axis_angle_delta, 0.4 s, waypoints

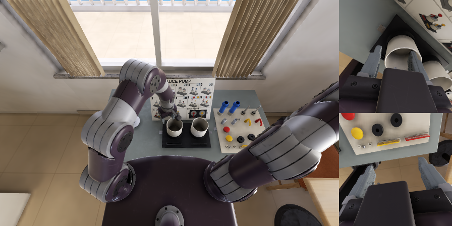R 275 -529 212, 0 0 -100, 0 -100 0, 94. L 412 10 145, -1 0 -100, 47 -88 0, 58. Base. Head 0 58. Camera 11 -2 860, 53 0 -85, 0 -100 0

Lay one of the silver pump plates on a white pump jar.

right position: 0.0 0.0 0.0
left position: 2.1 9.3 -2.5; rotation: 0.02 0.01 1.00 28.7
